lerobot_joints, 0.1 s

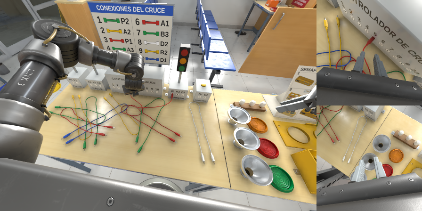R joints 144 71 -124 127 -68 18 -76, 442 -374 297, 30 30 -91, 71 -71 0, 26. L joints 99 20 -120 99 -74 -27 21, 615 246 97, 46 29 -84, 52 -85 0, 25. Torso joints 726. Base. Camera 125 12 616, 62 10 -78, 16 -99 0
{"right_j1.pos": 143.6, "right_j2.pos": 70.8, "right_j3.pos": -124.3, "right_j4.pos": 127.0, "right_j5.pos": -68.4, "right_j6.pos": 18.4, "right_j7.pos": -75.6, "right_grip.pos": 24, "left_j1.pos": 99.0, "left_j2.pos": 19.6, "left_j3.pos": -120.2, "left_j4.pos": 98.5, "left_j5.pos": -73.7, "left_j6.pos": -26.6, "left_j7.pos": 21.4, "left_grip.pos": 22, "t1.pos": 726.3, "forward.pos": 0.0, "left.pos": 0.0, "turn_left.pos": 0.0}

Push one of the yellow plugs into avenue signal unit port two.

{"right_j1.pos": 143.6, "right_j2.pos": 70.8, "right_j3.pos": -124.3, "right_j4.pos": 127.1, "right_j5.pos": -68.5, "right_j6.pos": 18.5, "right_j7.pos": -75.6, "right_grip.pos": 24, "left_j1.pos": 99.6, "left_j2.pos": 25.7, "left_j3.pos": -122.8, "left_j4.pos": 97.1, "left_j5.pos": -72.8, "left_j6.pos": -25.8, "left_j7.pos": 22.5, "left_grip.pos": 22, "t1.pos": 726.0, "forward.pos": 0.2, "left.pos": 0.0, "turn_left.pos": 0.0}
